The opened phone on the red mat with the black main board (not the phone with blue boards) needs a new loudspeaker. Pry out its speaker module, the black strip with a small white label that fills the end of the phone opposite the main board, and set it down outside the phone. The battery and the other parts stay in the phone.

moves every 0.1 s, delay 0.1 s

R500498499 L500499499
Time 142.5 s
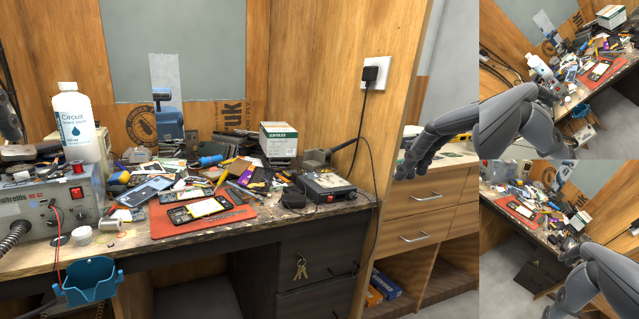C520 R569536325500600500469500595096t517487622i529606624m506607625r482607621e632535277 L442514299500600500531500405096t517513622i529394623m506393625r482393621e391500237

Rm500498500
Rm500481499r501490501
Rm500456486r504458495
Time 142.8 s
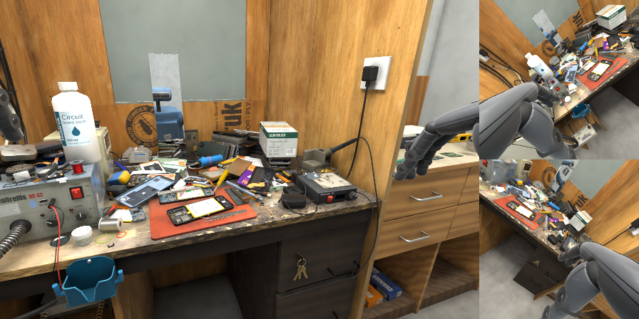C520 R569536325500600500469500595096t517487622i529606624m506606625r482607621e632535277 L442514299500600500531500405096t517513622i529394623m506393625r482393621e391500237

Ri500499500m500444464r505437468
Rm500458457r504448448
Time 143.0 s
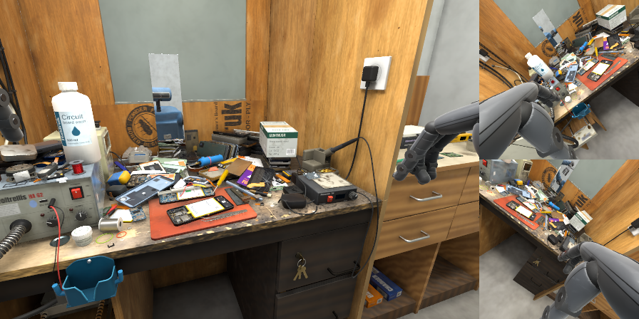C520 R569536325500600500469500595080t517487622i529606624m506563610r486564614e632535277 L442514299500600500531500405096t517513622i529394623m506393625r482393621e391500237

Rm500481468r501476454
Rr500496476
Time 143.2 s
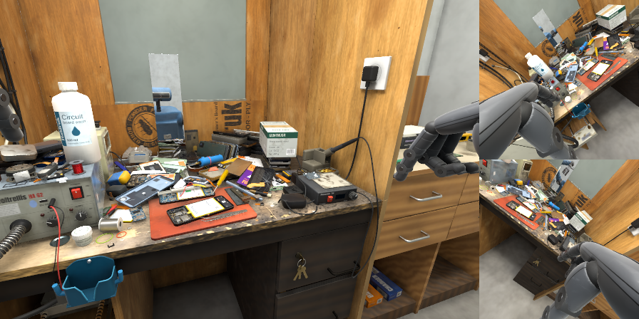C520 R569536325500600500469500595071t517487622i529605624m506545582r487540575e632535277 L442514299500600500531500405096t517513622i529394623m506393625r482393621e391500237

Rm500498494r500500492
Ri500499501m500500496
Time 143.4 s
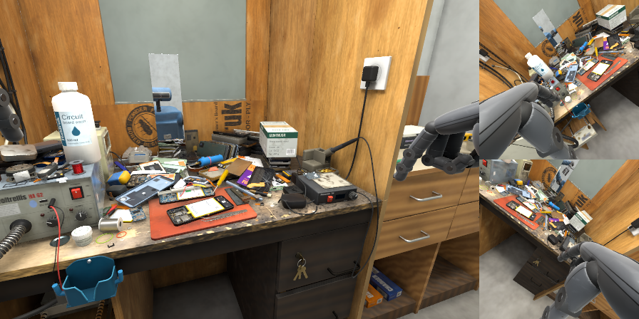C520 R569536325500600500469500595071t517487622i529605624m506544578r487540568e632535277 L442514299500600500531500405096t517513622i529394623m506393625r482393621e391500237

R494500503t500506502i499489502
R485502511500499501500t500511502i498483500
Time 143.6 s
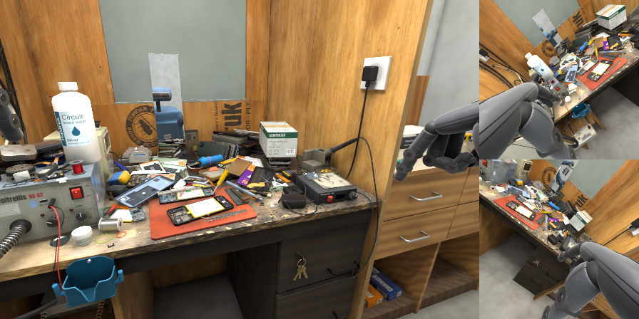C520 R568536326500600500469500595068t517488622i529602625m506544576r487540567e632535277 L442514299500600500531500405096t517513622i529394623m506393625r482393621e390500237

R475505520t500512502i499486499
R468507527499498501500t500511499i499490492
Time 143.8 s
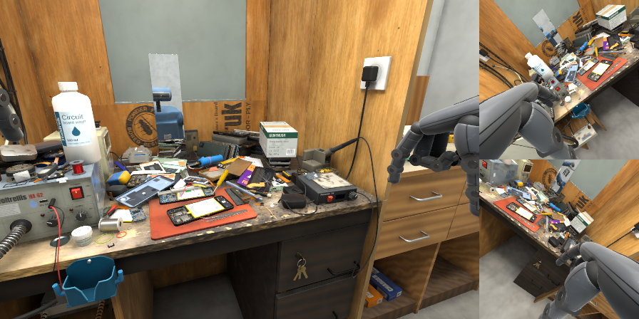C520 R563537330499600499469500595053t517497624i527589624m506544575r487540567e630533281 L442514299500600500531500405096t517513622i529394623m506393625r482393621e391500237

R464507530499498502500t500510494 L499499498
R462507531499498503500t500510490i500497493
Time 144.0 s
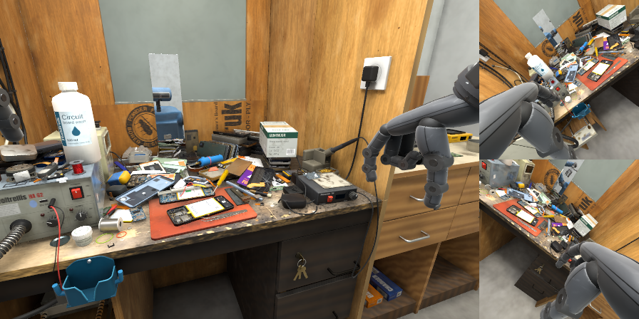C520 R555539337498600498467501594044t517504623i527584619m506544575r487540567e625531286 L442514299500600500531500405096t517513622i529394623m506393625r482393621e391500237

R462507531500498502500t500511497i500494498m500500499r500500499
R463508531500498502500t501521500i499480493m500500497r500500497
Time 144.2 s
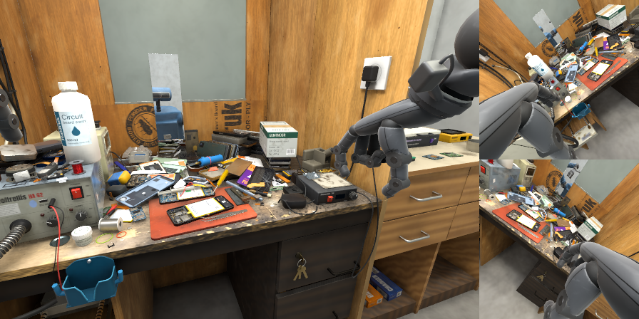C520 R548540342497600497466502594038t517509617i527583617m506544575r487540567e622530289 L442514299500600500531500405096t517513622i529394623m506393625r482393621e391500236

R463508531500498503500t500499499i500500499m500499500r500501500
R463508532500498503500t500503499i500497500m500499500r500501500
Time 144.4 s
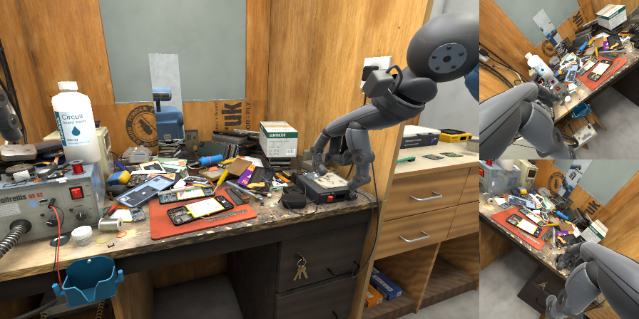C520 R540543349495600496464502593022t517519619i526571614m506544574r487540565e617528295 L442514299500600500531500405096t517513622i529394623m506393625r482393621e391500236

R462508532500498502500t501514491i499490497m500500498r500500498
R462509531500498502500t500496498i501504500m500501500r500500501
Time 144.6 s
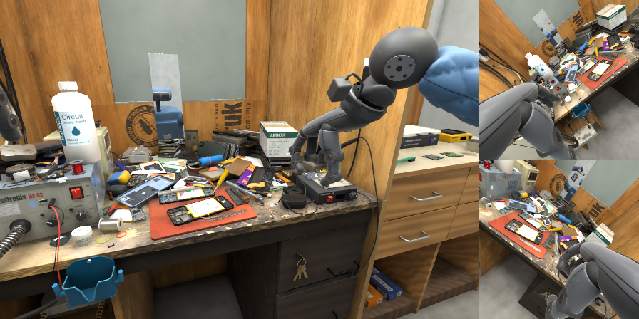C520 R532545357493600496463502593026t517516617i526575615m506543574r487541566e610527300 L442514299500600500531500405096t517513622i529394623m506393625r482393621e391500236

R463510531500498502500t500502500i500498499m500500499r500500499
R464511531500498503500t499490497i501508496m500500502r500500502
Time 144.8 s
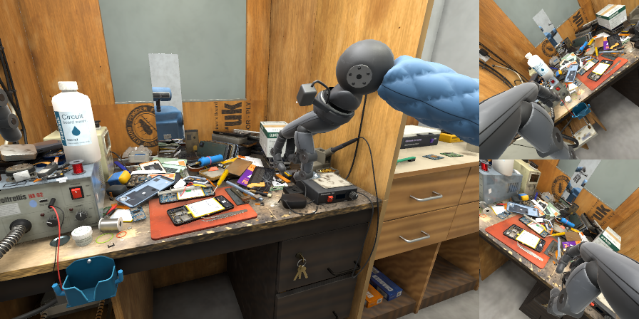C520 R521548366492600495461502592023t517519615i526574614m506544573r487541566e598527308 L442514299500600500531500405096t517513622i529394623m506393625r482393621e391500236

R464512530499498503500t500492497i501508499e461503518
R465513530500498502500t500491499i501510503e459503516
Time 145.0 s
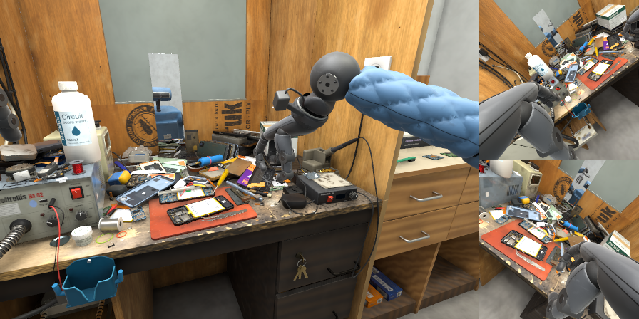C520 R515550371490599493460502591024t517518614i526574611m506544574r487541566e594528310 L442514299500600500531500405096t517513622i529394623m506393625r482393621e391500236

R465516529500498502500e457507515
R466519528500498502500e455511514
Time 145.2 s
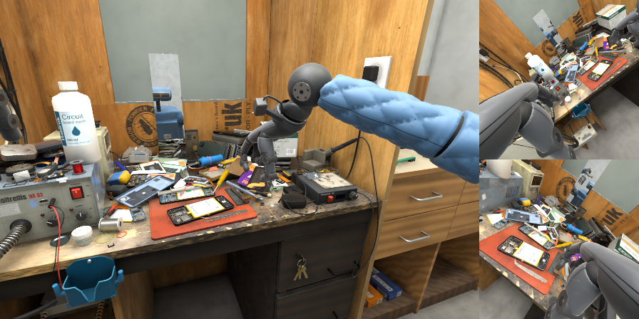C520 R505555379489599492458502591035t517511614i527582615m506544575r487541567e581529315 L442514299500600500531500405096t517513622i529394623m506393625r482393621e391500236

R468521527500498502500e455512511
R471521524500499503500
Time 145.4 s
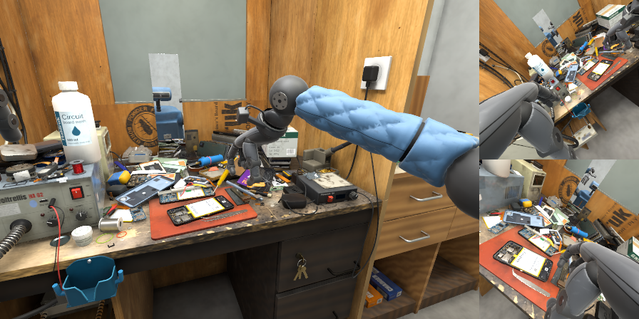C520 R498560385488599491456503590037t517510614i527583616m506544575r487541567e572531317 L442514299500600500531500405096t517513622i529394623m506393625r482393621e391500236

R476517519500499502500
R482513515500499502500
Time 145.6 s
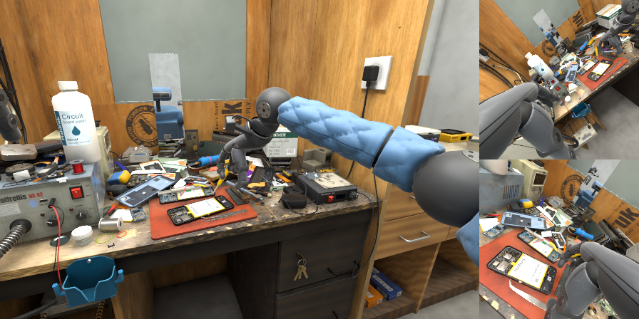C520 R492564390487599490455503589037t517510614i527583616m506544575r487541567e564534318 L442514298500600500531500405096t517513622i529394623m506393625r482393621e391500236

R489507508
R497502502
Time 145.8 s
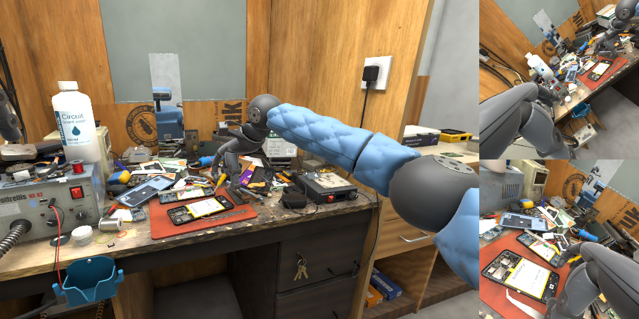C520 R490566392486598490455503589037t517510614i527583616m506544575r487541567e560534318 L442514298500600500531500405096t517513622i529394623m506393625r482393621e391500236

R501499499501500500500
hold
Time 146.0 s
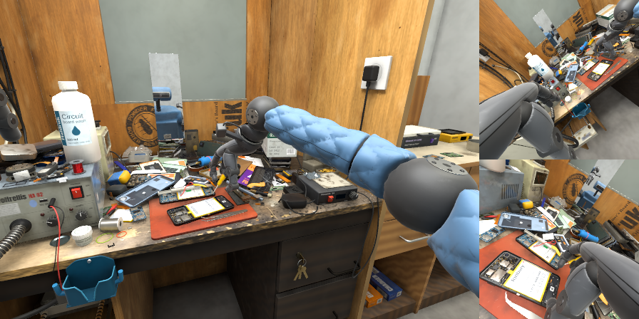C520 R489567393485598490455502589037t517510614i527583616m506544575r487541567e559535318 L442514298500600500531500405096t517513622i529394623m506393625r482393621e391500236

hold
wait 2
R501497497
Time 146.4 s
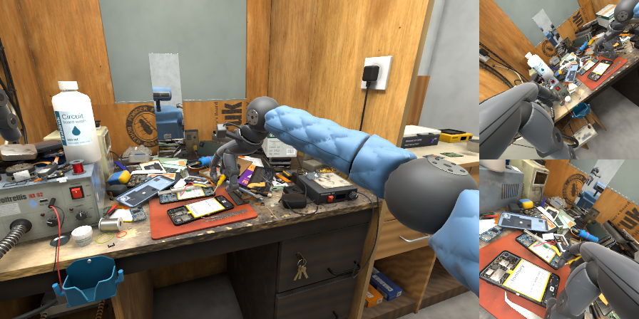C520 R489567393486599491455502589037t517510614i527583616m506544575r487541567e559535318 L442514298500600500531500405096t517513622i529394623m506393625r482393621e391500236

hold
R501497498
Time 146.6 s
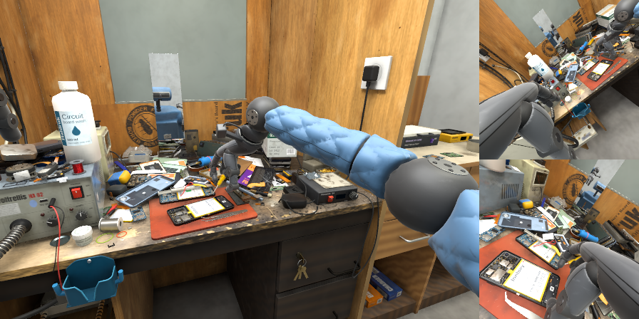C520 R489566392486599491455502589037t517510614i527583616m506544575r487541567e559535318 L442514298500600500531500405096t517513622i529394623m506393625r482393621e391500236

hold
hold
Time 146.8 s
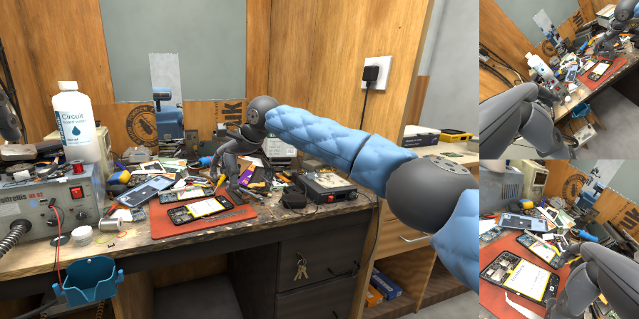C520 R490566392486599491455502589037t517510614i527583616m506544575r487541567e559535318 L442514298500600500531500405096t517513622i529394623m506393625r482393621e391500236

R501510501
R502521504
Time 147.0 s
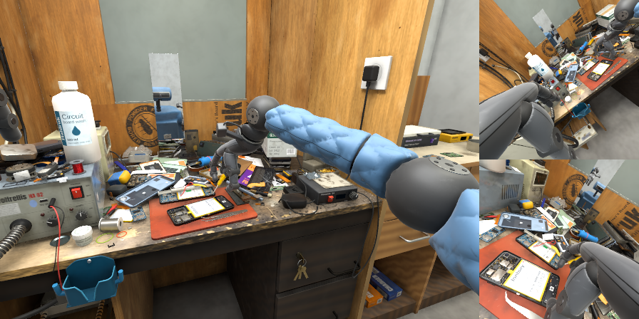C520 R490566393485599491455502589037t517510614i527583616m506544575r487541567e559535318 L442514298500600500531500405096t517513622i529394623m506393625r482393621e391500236

R502524506
R501519504
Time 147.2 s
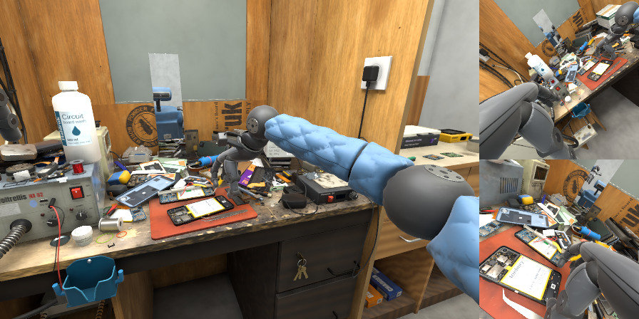C520 R490572394486599491455502589037t517510614i527583616m506544575r487541567e559537319 L442514298500600500531500405096t517513622i529394623m506393625r482393621e391500236

R500513501
R501509499
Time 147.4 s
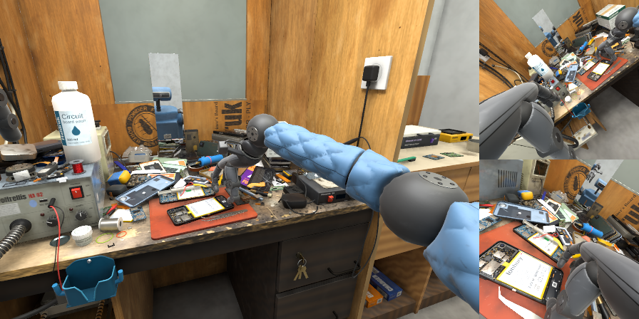C520 R490577395486599491455502589037t517510614i527583616m506544575r487541567e559541319 L442514298500600500531500405096t517513622i529394623m506393625r482393621e391500236

R501505498
R501503498
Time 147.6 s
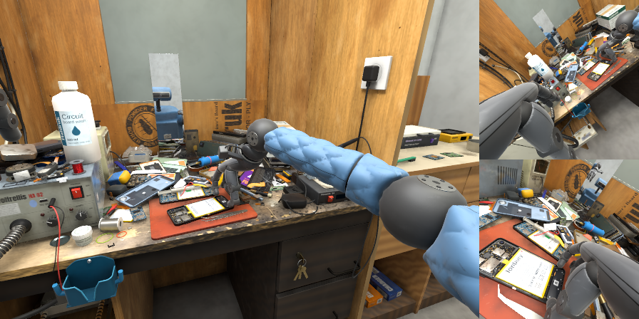C520 R490579395486598491455502589037t517510614i527583616m506544575r487541567e559541319 L442514298500600500531500405096t517513622i529394623m506393625r482393621e391500236

R501502498
R501502498
Rt500499500
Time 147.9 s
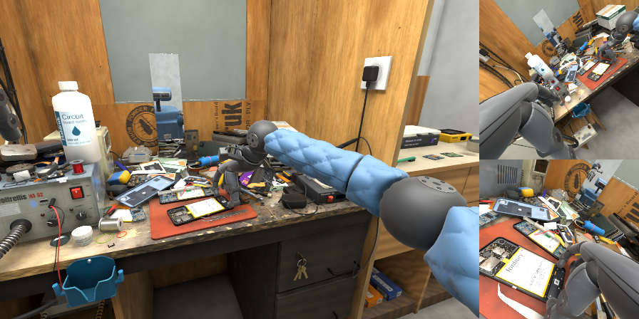C520 R490579395485598491455502589036t517510614i527583616m506544575r487541567e559542319 L442514298500600500531500405096t517513622i529394623m506393625r482393621e391500236

R500502499500499500500i500500499
hold
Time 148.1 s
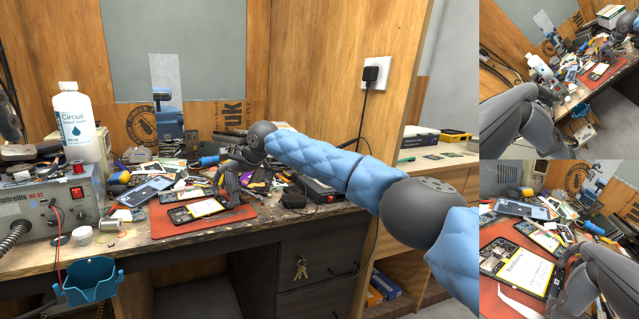C520 R490579396486598490454502589037t518510613i527583616m506544575r487541567e559542319 L442514299500600500531500405096t517513622i529394623m506393625r482393621e391500236

R501502498t499499501
hold
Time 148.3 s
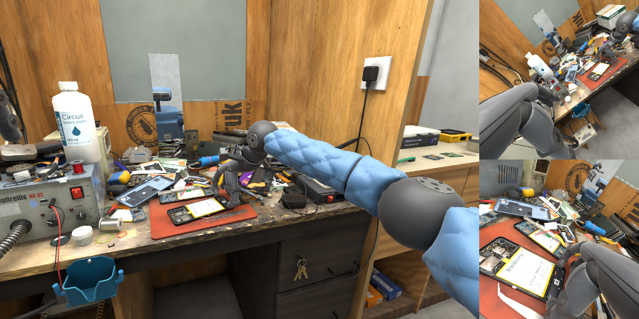C520 R490579396486598490454502589037t518510613i527583615m506544575r487541567e559542319 L442514299500600500531500405096t517513622i529394623m506393625r482393621e391500236

hold
Rt500503496i500497496
R501503499t500502500i500497500
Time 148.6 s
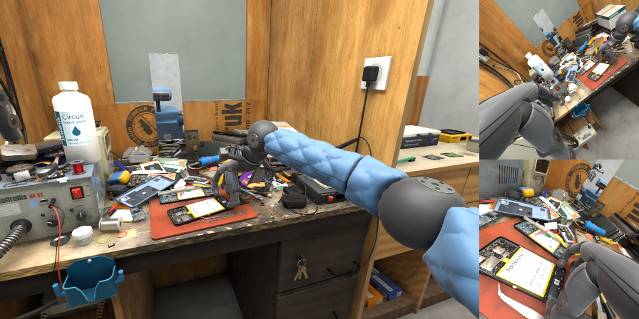C520 R490579395486598490454502589037t517510614i527583615m506544575r487541567e559542319 L442514299500600500531500405096t517513622i529394623m506393625r482393621e391500236

Rt500505500i500494500m500500498r500500498
R501500498m500500497r500500497
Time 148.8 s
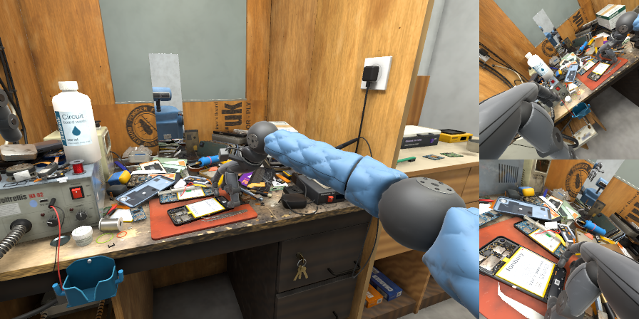C520 R490580396486598490454502589034t517511612i527581613m506544575r487541567e559542319 L442514299500600500531500405096t517513622i529394623m506393625r482393621e391500236

R500501497503500497500t500506499i500494498
R500501497505500494500t500507498i499493497m500500497r500500497
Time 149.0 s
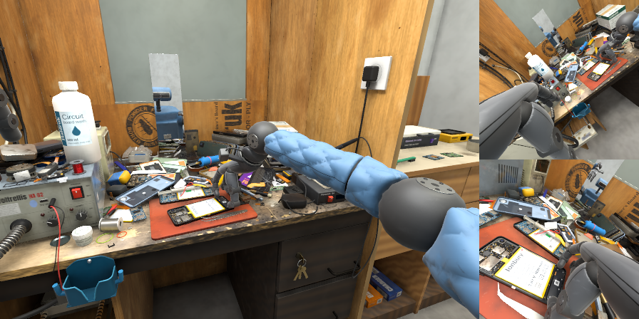C520 R490580396485598491454502589034t517512613i527581614m506544573r487541565e559542319 L442514298500600500531500405096t517513622i529394623m506393625r482393621e391500236

R500500497505500493500i499492497m500500497
R499500497505500492500t500508498i499491497r500501498e492494499
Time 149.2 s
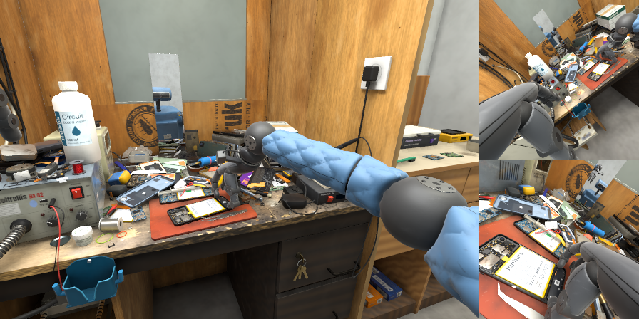C520 R490580395490599494454500589034t517512612i527581614m506544572r487541563e559542319 L442514298500600500531500405096t517513622i529394623m506393625r482393621e391500236

R499499498506500492500
R499499497506500492500t500510499i499490498m500500498r500501498
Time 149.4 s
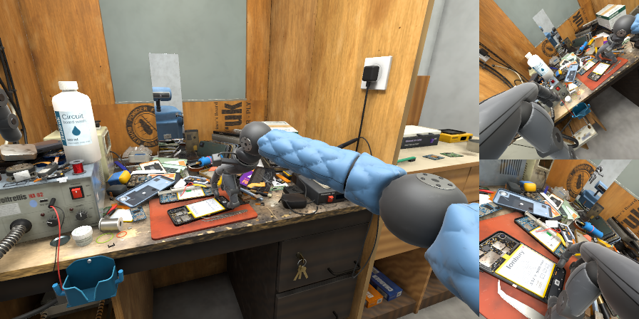C520 R490580395496600498455500589034t517512612i527581613m506544570r487541562e558540319 L442514298500600500531500405096t517513622i529394623m506393625r482393621e391500236

R500499497506500492500t501511499i499489498
R500499498505500493500
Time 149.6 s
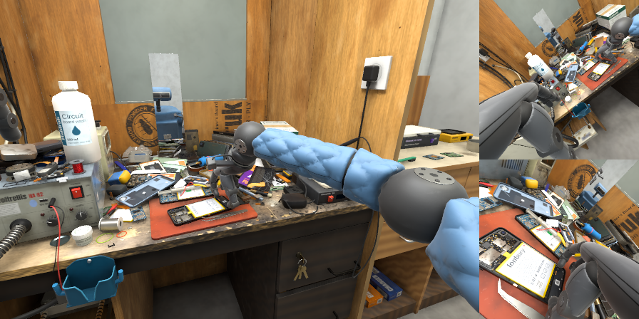C520 R490579395501600502455499589034t516512611i527581613m506544569r487542561e558538319 L442514298500600500531500405096t517513622i529394623m506393625r482393621e391500236

R500500498503500496500t502512499i499487497m500500499r500500499
hold
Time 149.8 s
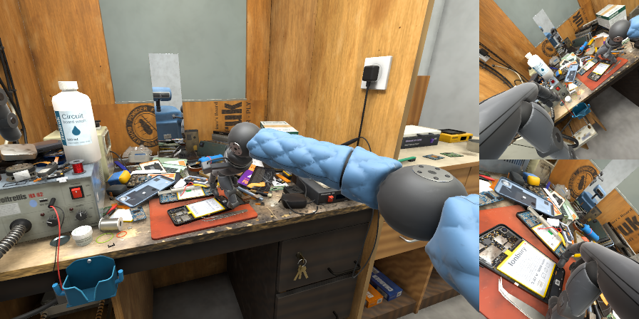C520 R490579395507600507455498589034t516512612i527581613m506544568r487542560e557537319 L442514298500600500531500405096t517513622i529394623m506393625r482393621e391500236

Rt503513498i499486496m500500498r500500498
hold
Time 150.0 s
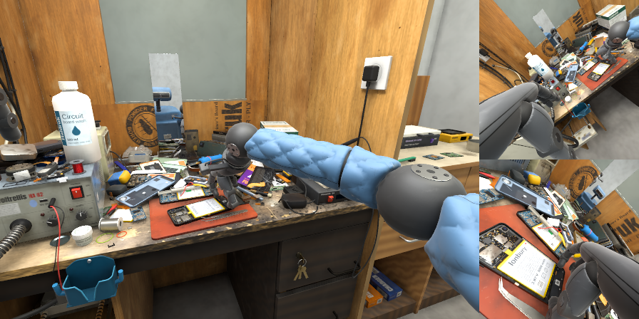C520 R490579395508599507455497589034t516512612i527581613m506544566r487542559e557537319 L442514298500600500531500405096t517513622i529394623m506393625r482393621e391500236

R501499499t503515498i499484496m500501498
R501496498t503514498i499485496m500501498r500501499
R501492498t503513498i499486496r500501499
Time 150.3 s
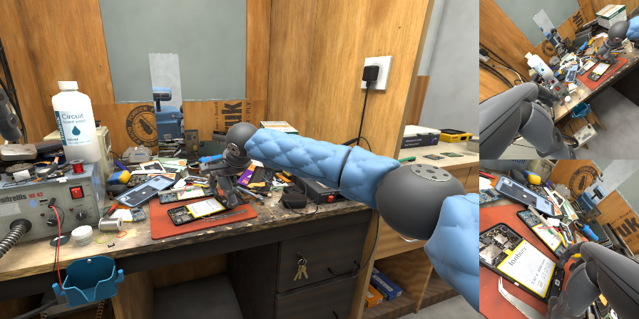C520 R490579395508599507455498589034t516512612i527581613m506545565r487542558e557537319 L442514298500600500531500405096t517513622i529394623m506393625r482393621e391500236

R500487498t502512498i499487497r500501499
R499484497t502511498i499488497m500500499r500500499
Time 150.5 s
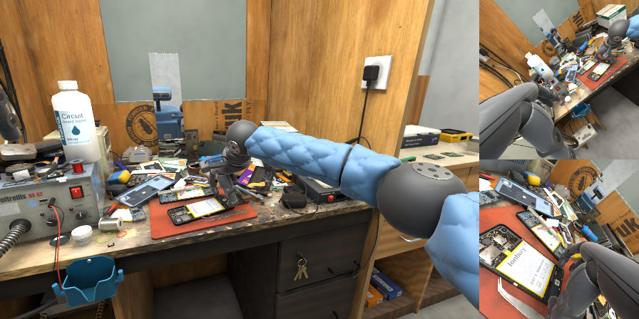C520 R490577395508599507455497589035t517512612i527581613m506545564r486543557e557536318 L442514298500600500531500405096t517513622i529394623m506393625r482393621e391500236

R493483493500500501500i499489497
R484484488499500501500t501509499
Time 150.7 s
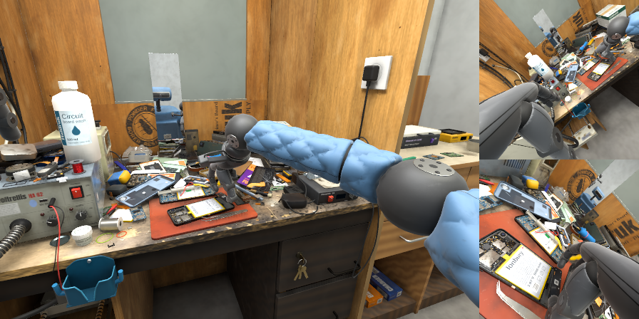C520 R489574395508599507455497589025t518518611i526574611m506545564r486543557e556535318 L442514298500600500531500405096t517513622i529394623m506393625r482393621e391500236

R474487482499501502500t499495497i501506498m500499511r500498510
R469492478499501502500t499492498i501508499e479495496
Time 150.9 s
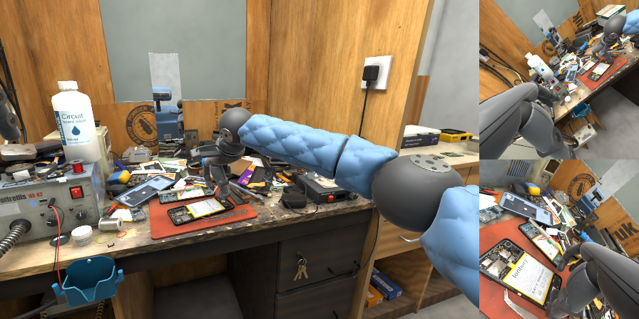C520 R485571392507600506455498589019t518522610i526570610m506545564r486542557e554534318 L442514298500600500531500405096t517513622i529394623m506393625r482393621e391500236

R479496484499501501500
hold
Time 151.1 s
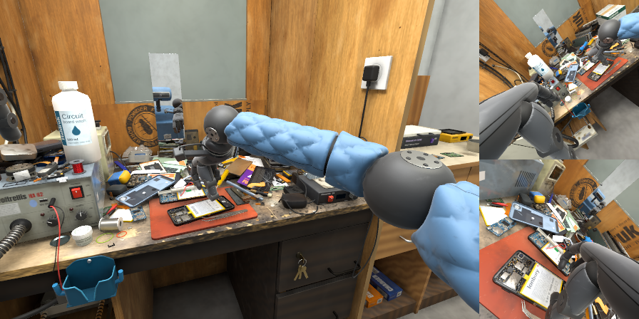C520 R477570387505600505456498590029t517515608i527578609m506544574r487541566e550532317 L442514298500600500531500405096t517513622i529394623m506393625r482393621e391500236

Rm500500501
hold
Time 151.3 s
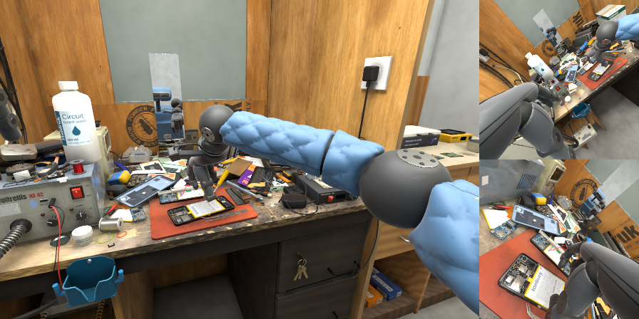C520 R477570387505600505456498590030t517514608i527578609m506544575r487541567e549532317 L442514298500600500531500405096t517513622i529394623m506393625r482393621e391500236

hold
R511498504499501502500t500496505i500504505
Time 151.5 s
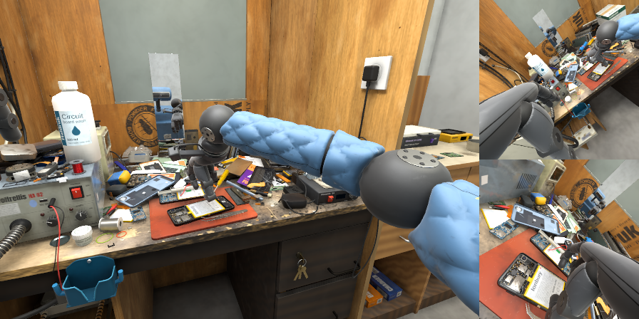C520 R477570387505600505456498590030t517514608i527578609m506544575r487541567e549532317 L442514298500600500531500405096t517513622i529394623m506393625r482393621e391500236

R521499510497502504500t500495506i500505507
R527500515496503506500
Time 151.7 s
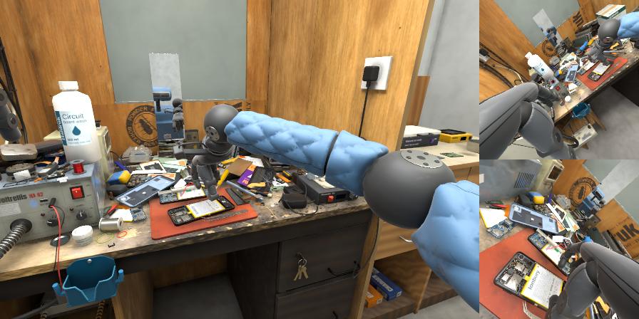C520 R481570389504600504457498590034t517512611i527581612m506544575r487541567e551532317 L442514298500600500531500405096t517513622i529394623m506393625r482393621e391500236

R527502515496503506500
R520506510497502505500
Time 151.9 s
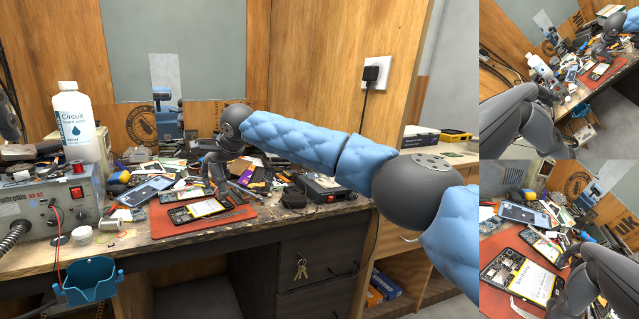C520 R487571393498600500460500592038t517509614i527583616m506544575r487541567e556534318 L442514298500600500531500405096t517513622i529394623m506393625r482393621e391500236

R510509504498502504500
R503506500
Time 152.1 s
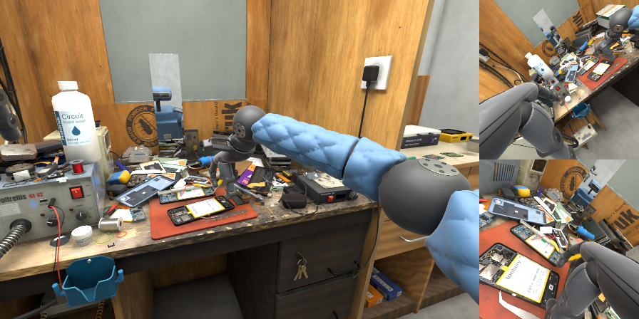C520 R489572394495600498461500592038t517509614i527583616m506544575r487541567e557535318 L442514298500600500531500405096t517513622i529394623m506393625r482393621e391500236

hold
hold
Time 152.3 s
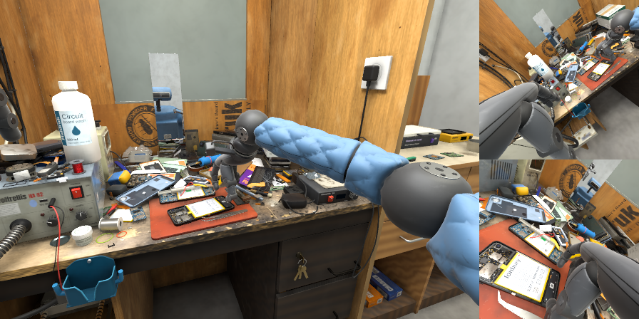C520 R490574394494600498462500592038t517509614i527583616m506544575r487541567e558537318 L442514298500600500531500405096t517513622i529394623m506393625r482393621e391500236

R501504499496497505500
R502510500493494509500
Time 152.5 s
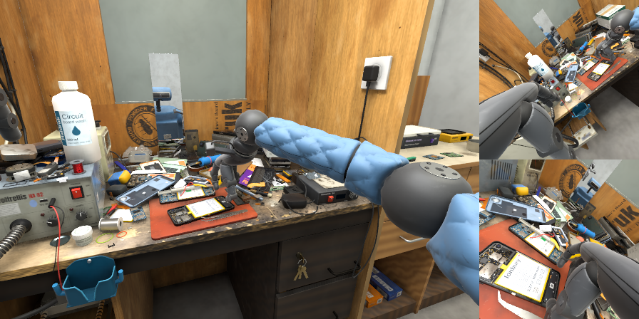C520 R489574394491600495460501592038t517509614i527583616m506544575r487541567e558538319 L442514298500600500531500405096t517513622i529394623m506393625r482393621e391500236

R503512500495495506500
R501508499
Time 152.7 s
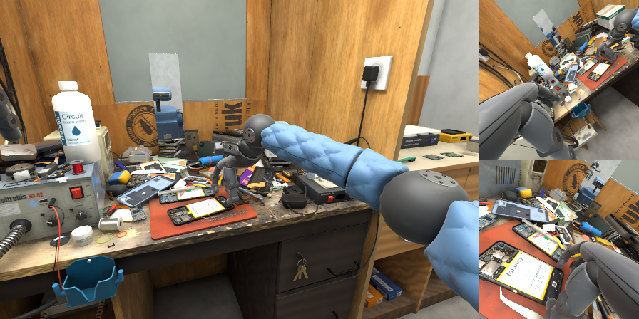C520 R490577395487599491457503590038t517509614i527583616m506544575r487541567e559539319 L442514298500600500531500405096t517513622i529394623m506393625r482393621e391500236

R500504498
R500502498
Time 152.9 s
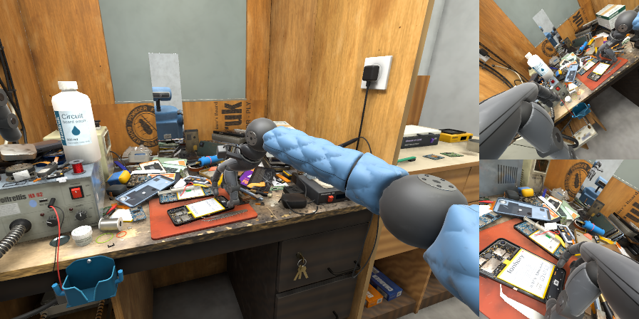C520 R490579395486599490456503590038t517509614i527583616m506544575r487541567e559541319 L442514298500600500531500405096t517513622i529394623m506393625r482393621e391500236

R501502498
R501503498
